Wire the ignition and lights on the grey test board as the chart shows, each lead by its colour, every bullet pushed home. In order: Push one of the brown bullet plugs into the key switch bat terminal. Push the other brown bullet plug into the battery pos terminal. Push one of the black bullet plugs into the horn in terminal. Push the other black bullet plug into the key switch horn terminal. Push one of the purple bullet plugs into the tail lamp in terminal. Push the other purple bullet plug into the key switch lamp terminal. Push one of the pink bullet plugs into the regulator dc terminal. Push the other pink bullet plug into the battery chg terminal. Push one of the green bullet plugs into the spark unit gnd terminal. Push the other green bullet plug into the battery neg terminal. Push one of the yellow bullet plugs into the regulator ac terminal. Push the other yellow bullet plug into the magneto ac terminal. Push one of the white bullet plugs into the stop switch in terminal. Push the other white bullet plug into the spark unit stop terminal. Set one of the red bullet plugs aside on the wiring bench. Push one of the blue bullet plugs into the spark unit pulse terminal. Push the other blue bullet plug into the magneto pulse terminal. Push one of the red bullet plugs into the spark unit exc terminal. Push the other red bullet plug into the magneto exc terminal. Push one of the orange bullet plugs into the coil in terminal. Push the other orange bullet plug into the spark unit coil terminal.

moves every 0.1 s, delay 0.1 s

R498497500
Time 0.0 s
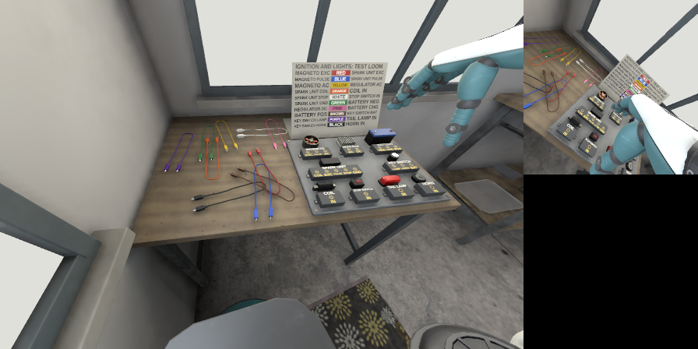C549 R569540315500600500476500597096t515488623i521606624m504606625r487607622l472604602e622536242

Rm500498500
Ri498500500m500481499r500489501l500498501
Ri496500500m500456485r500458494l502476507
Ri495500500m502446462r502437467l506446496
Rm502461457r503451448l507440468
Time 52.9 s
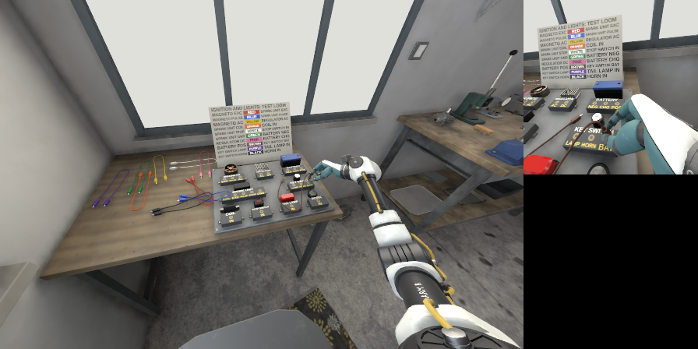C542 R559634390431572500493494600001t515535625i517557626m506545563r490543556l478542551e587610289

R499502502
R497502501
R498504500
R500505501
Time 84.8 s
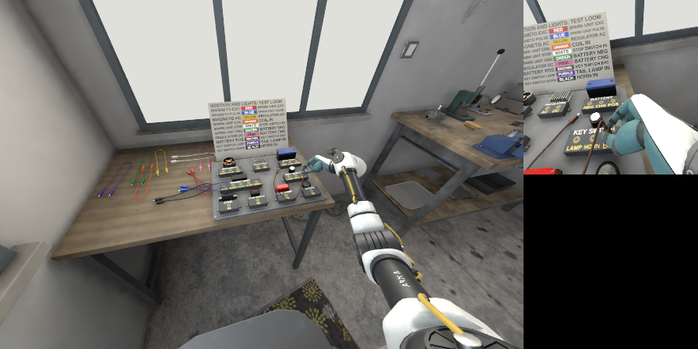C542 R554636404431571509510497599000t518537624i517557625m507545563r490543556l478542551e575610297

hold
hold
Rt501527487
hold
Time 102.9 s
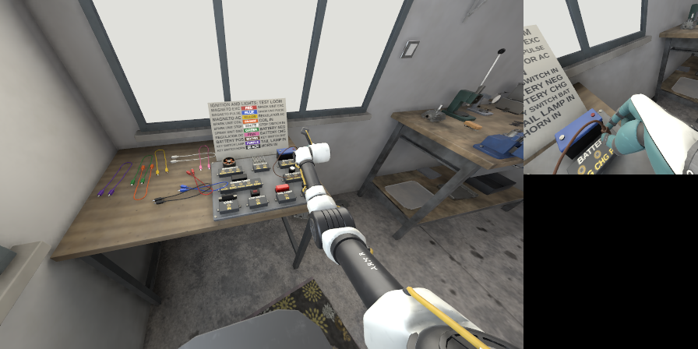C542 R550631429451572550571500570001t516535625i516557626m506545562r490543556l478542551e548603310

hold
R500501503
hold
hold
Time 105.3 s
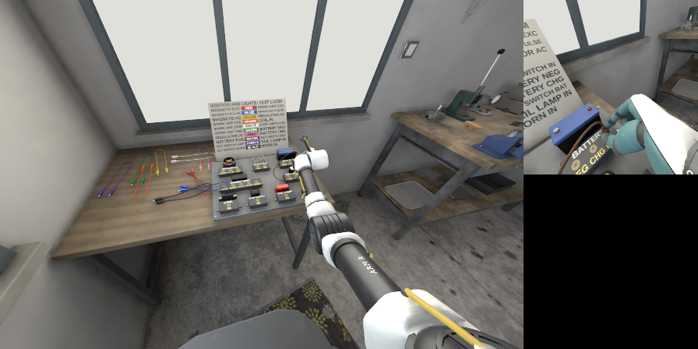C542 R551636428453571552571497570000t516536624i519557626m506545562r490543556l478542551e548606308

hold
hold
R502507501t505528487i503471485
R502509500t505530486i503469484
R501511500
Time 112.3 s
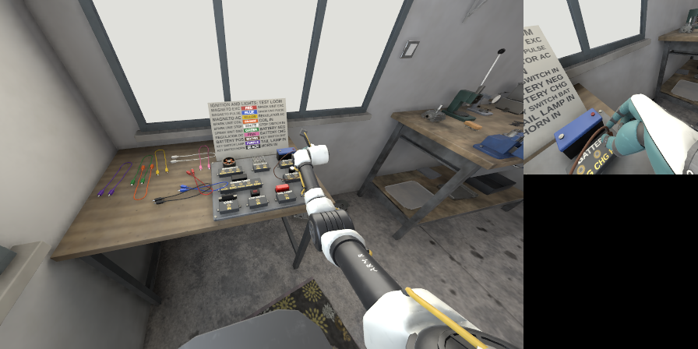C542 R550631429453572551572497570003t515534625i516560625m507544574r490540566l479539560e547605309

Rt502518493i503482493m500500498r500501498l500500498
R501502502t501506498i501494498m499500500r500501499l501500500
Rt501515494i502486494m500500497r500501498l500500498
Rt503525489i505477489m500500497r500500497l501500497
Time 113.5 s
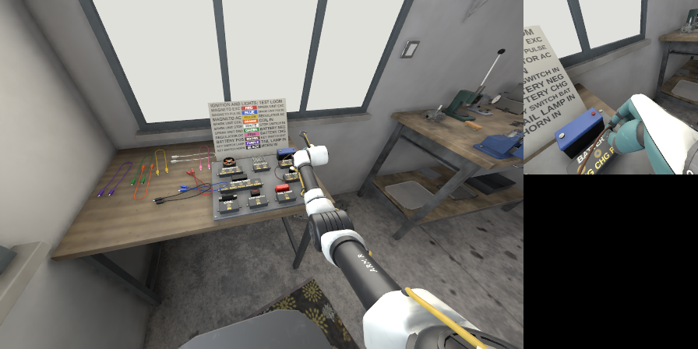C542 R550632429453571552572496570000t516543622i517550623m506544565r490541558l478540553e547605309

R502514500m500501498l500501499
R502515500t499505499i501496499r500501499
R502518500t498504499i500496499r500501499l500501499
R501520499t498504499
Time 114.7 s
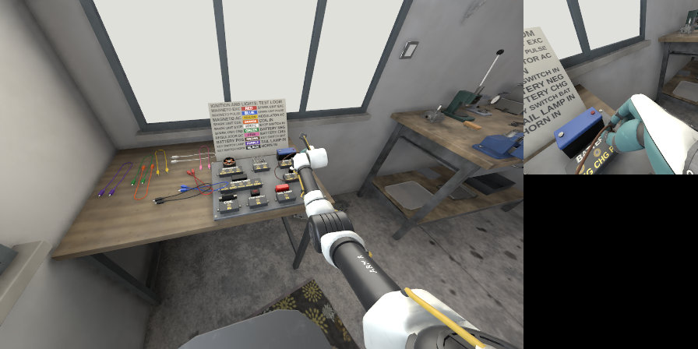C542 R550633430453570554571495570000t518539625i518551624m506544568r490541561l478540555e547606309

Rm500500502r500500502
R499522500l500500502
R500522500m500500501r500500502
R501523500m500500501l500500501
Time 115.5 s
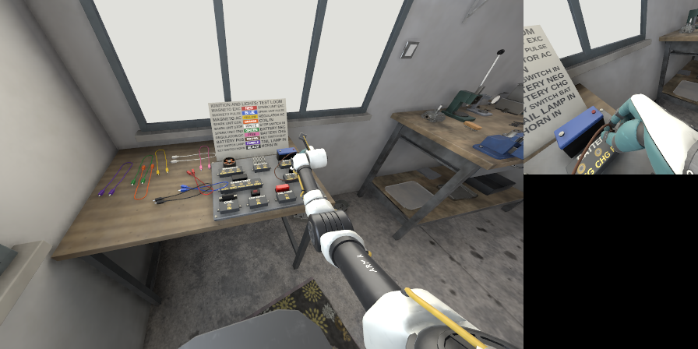C542 R550633430453570553571495570000t517538625i518551624m506544572r490541564l478539558e547605309

hold
R502521498
R503521499
hold
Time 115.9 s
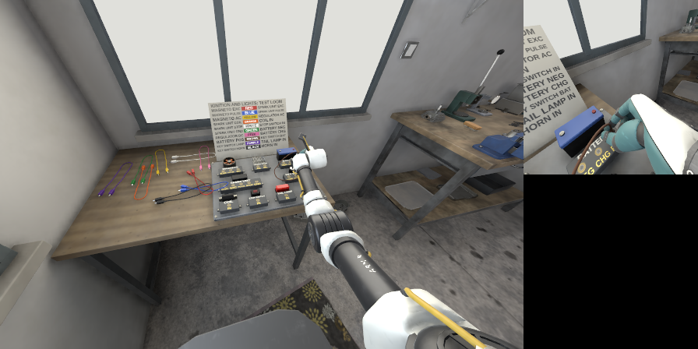C542 R549633430453570554571495570000t517539625i518551624m506544572r490541564l478539558e547605309

hold
R501503503500500500500
hold
hold
R502504502
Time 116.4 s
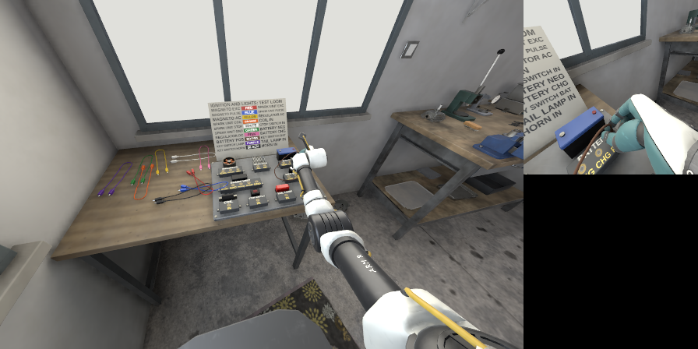C542 R549633430453570554571494570000t516538625i517553625m506544572r490541564l478539558e547605309

hold
R501501502500500500500
hold
R501502502
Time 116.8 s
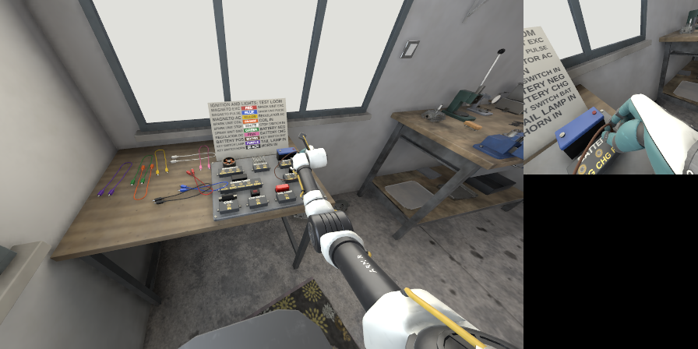C542 R549633430453570554571494570000t516539625i517554625m506544572r490541564l478539558e547605308

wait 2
Rt499499499i499503500m500500501r500500501l500500501
Rt499494500i499507501
Rt499491500i499509501m500500502r500500502l500500501
Ri499509500
Ri499507500
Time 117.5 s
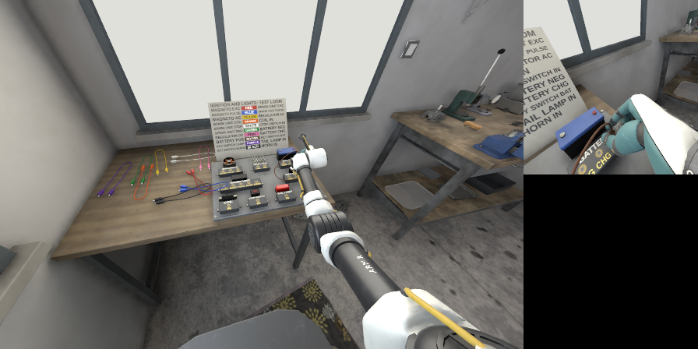C542 R549633430453570554571494570003t515534624i516559626m506544574r490541565l478539559e547606308

Ri499503500
Ri499500500
R500503502i500499500
R502511499498500500500
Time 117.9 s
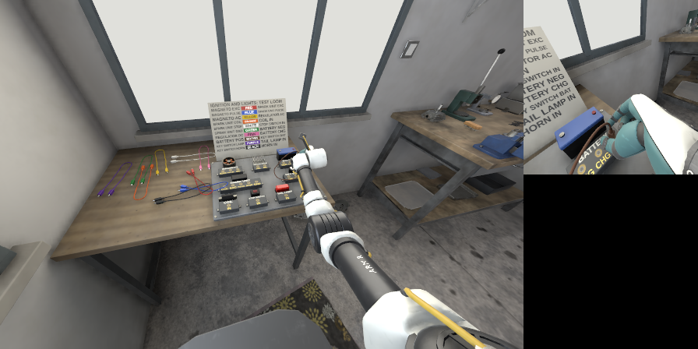C542 R549633430453570554571494570009t515530624i515564625m506544574r490541566l478539559e547606308

R503517496496500500500
R506512495
R507498496498500500500
R509485495
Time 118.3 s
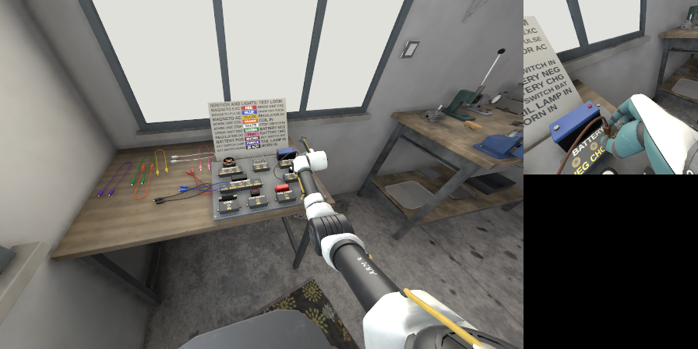C542 R550637427453572552572497570009t515530624i515564626m506544574r490541566l478539559e547607307

R509475493
R510468491499498499500
R510463490498495498500
R509461490497490497500
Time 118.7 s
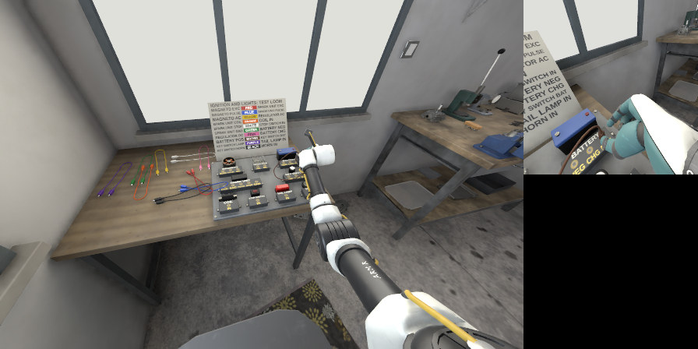C542 R554626424453573550571497571009t515530624i515564626m506544574r490541566l478539559e551610305

R507465488496484496500
R505472486494478493500
R504479484494475491500
R503487486495475491500
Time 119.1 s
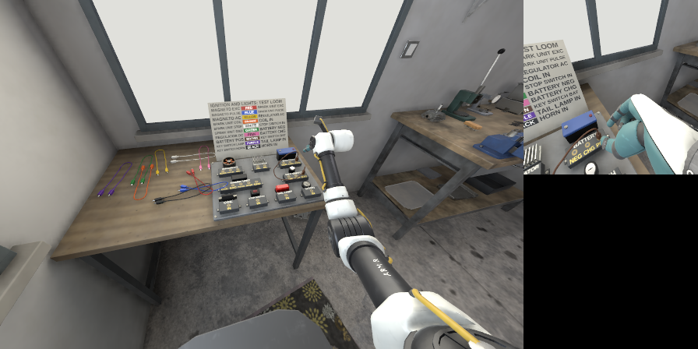C542 R556613417449579534552497585009t515530624i515564626m506544574r490541566l478539559e559607306

R503493488496478492500
R502496492497484493500
R501499495498489495500
R501500499
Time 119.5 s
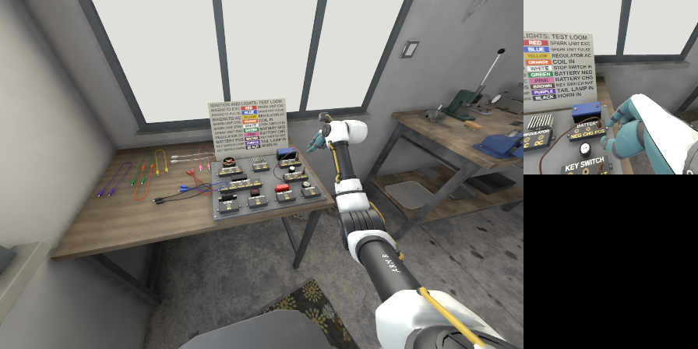C542 R556610411451586517528497596009t515530624i515564626m506544574r490541566l478539559e565602307

hold
R501501502
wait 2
B500500502
B502499508
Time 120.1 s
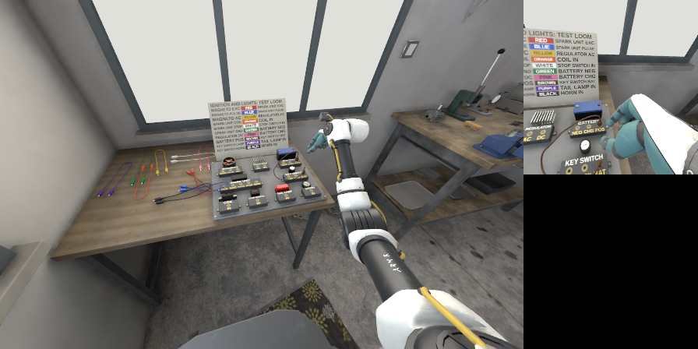C542 R556609411452586515525497597009t515530624i515564626m506544574r490541566l478539559e566602308

B505499518
B508499528
B511498538
B513498547
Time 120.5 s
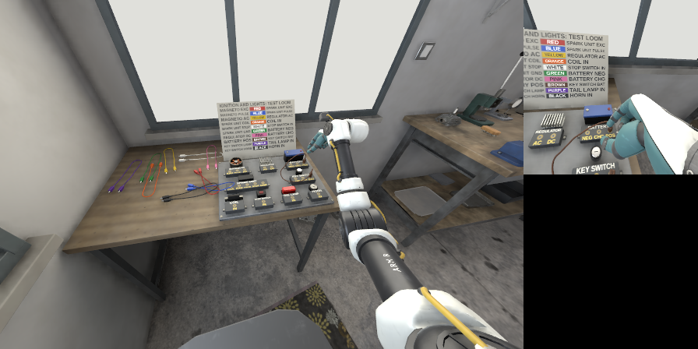C542 R556609411451586515525497597009t515530624i515564626m506544574r490541566l478539559e566601307

B515497555
B517497563
B519497570
R502500498500499500500 B521496577
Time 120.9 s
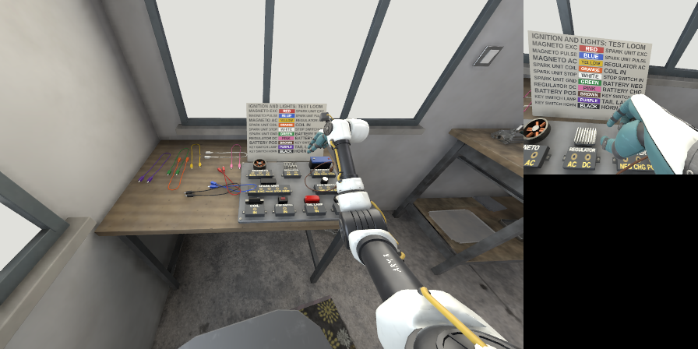C543 R556610410451586515525498597009t515530624i515564626m506544574r490541566l478539559e568602303

B521496578
R502499496 B522496583
B523497586
B523497585
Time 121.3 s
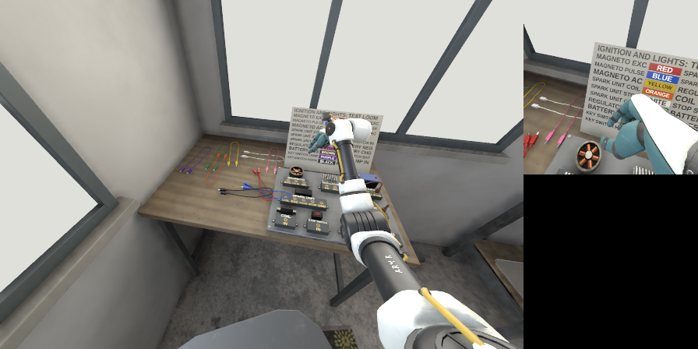C543 R557610408451586514524497597009t515530624i515564626m506544574r490541566l478539559e570602300

B524497586
B524497583
B523498582
B521498578
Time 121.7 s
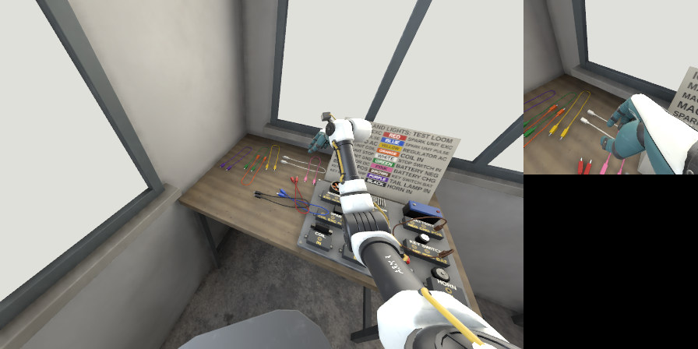C543 R557610408452586514524498597009t515530624i515564626m506544574r490541566l478539559e571602300

B520497574
B518497567
B516497560
B514498553
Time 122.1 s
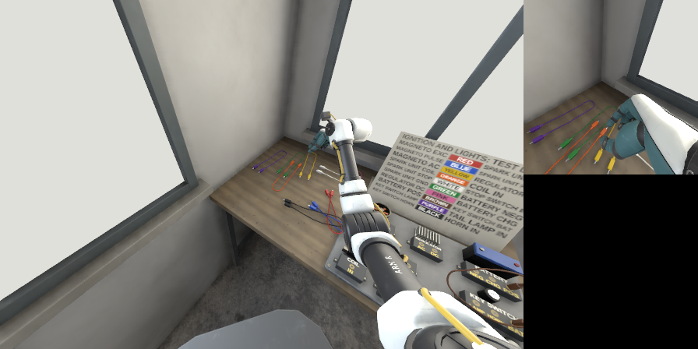C543 R556610406451586514524498597009t515530624i515564626m506544574r490541566l478539559e567602297

B512498545
B510499536
B507499526
B505499516
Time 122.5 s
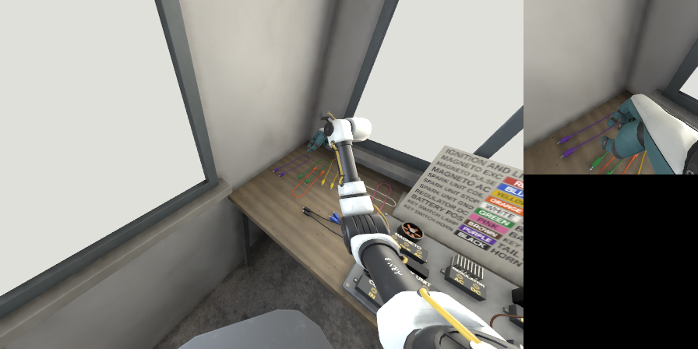C544 R554609405452586514524497597009t515530624i515564626m506544574r490541566l478539559e566603298

hold
hold
hold
hold
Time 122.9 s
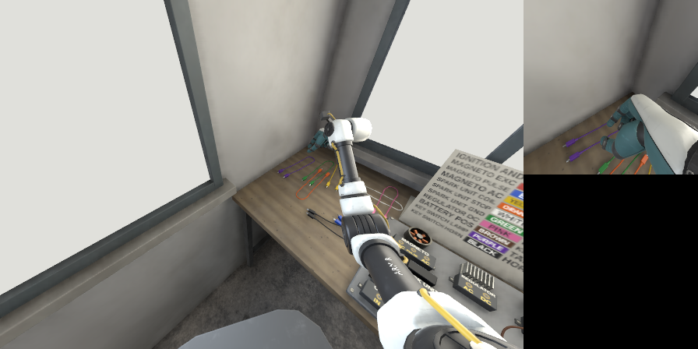C544 R554609405451586514524498597009t515530624i515564626m506544574r490541566l478539559e565603299

hold
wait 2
R499499497
R499498495500497499500
R498498493500494497500
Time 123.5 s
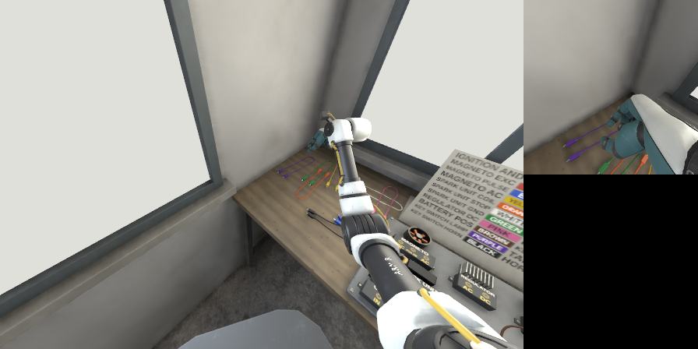C544 R554609405451586514524498597009t515530624i515564626m506544574r490541566l478539559e565603299

R498496490499488495500
R497495486499483492500
R497494482500477490500
R497494478501472488500
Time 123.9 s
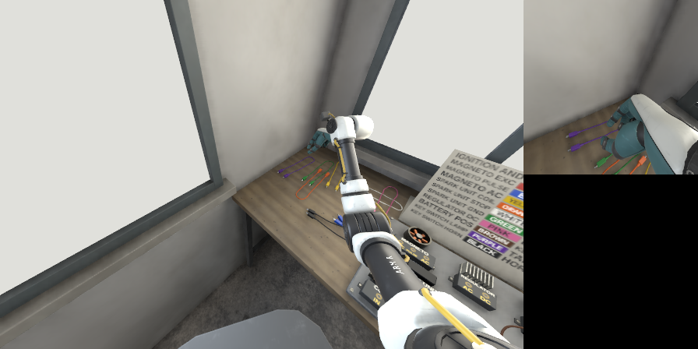C544 R553609402456589506510498600009t515530624i515564626m506544574r490541566l478539559e566601300

R498495475502467486500
R499496472503465485500
R499498472505465486500
R499499471507465486500
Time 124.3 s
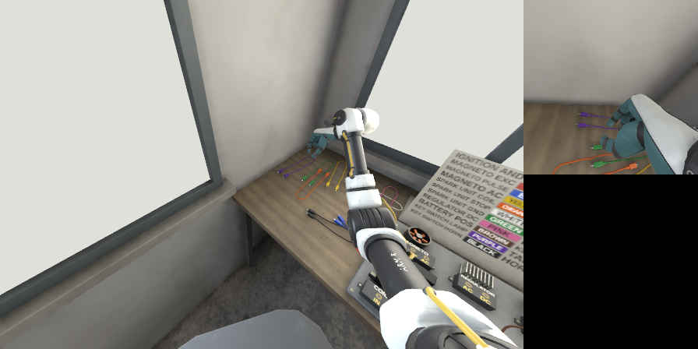C544 R553608393473596493468498595009t515530624i515564626m506544574r490541566l478539559e568599301

R500500471509465487500
R500500470510465488500
R501502470511465490500
R501503469512465492500
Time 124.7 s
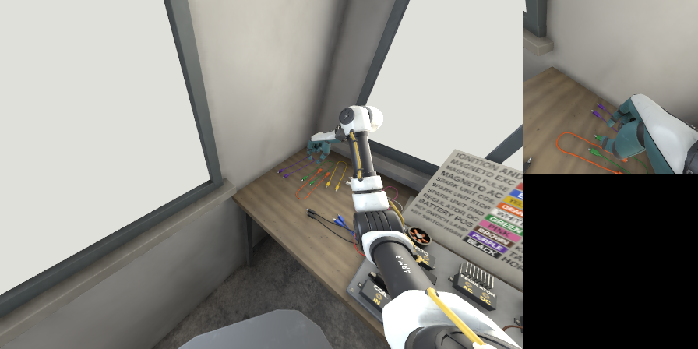C544 R554608382495600496427499569009t515530624i515564626m506544574r490541566l478539559e572600298

R502504469514465493500
R503505469514465495500
R504506469515465497500
R505507470515466499500
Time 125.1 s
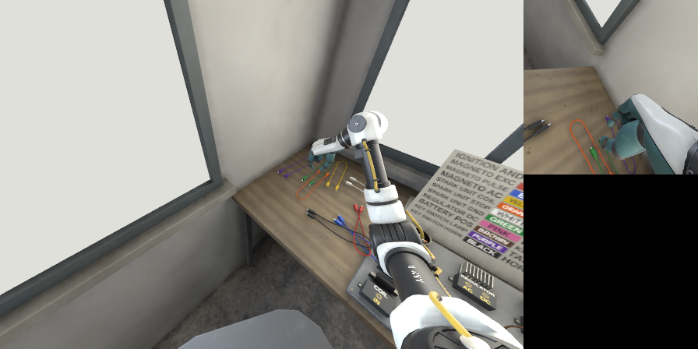C544 R554610372503599515403499526009t515530624i515564626m506544574r490541566l478539559e581602291

R505508470516465500500
R506509470515465502500
R506511470515465504500
R507513470514465506500
